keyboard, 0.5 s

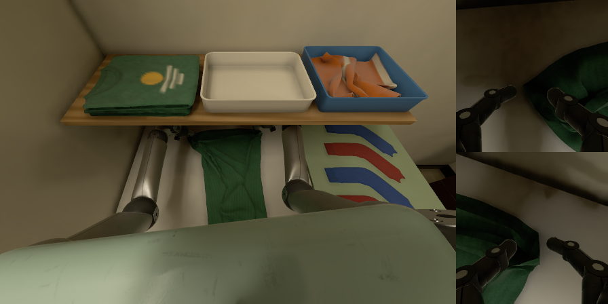R 183 696 589, -20 89 42, 91 0 42, 34, tips 0 -27 145, 23 103 129, 0 25 147, -23 101 130. L -232 708 545, 7 89 46, 99 1 -17, 35, tips 0 27 145, 23 -103 129, 0 -25 147, -23 -102 129. Base. Head -6 59. Camera 1511, 0 86 52, 100 0 0

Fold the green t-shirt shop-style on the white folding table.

R> a4 f7 w6 k1 q3 j1 L> d1 f9 w2 l1 x1
